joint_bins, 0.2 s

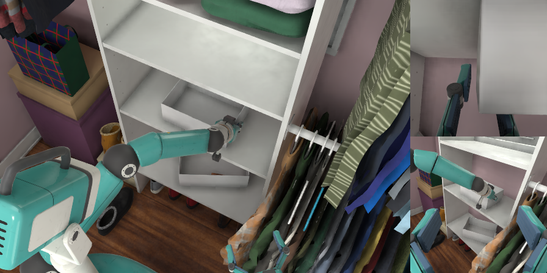R joints 61 -29 134 71 95 48, 307 -262 1031, 74 67 -7, 67 -73 15, 96. L joints -24 62 64 -80 32 79, 758 -24 763, 79 0 -61, 0 100 0, 20. Torso joints 323. Camera -43 -317 1937, 50 25 -83, 47 -88 1

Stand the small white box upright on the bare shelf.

128 128 128 128 128 128 255 128 127 128 129 128 127 66 128
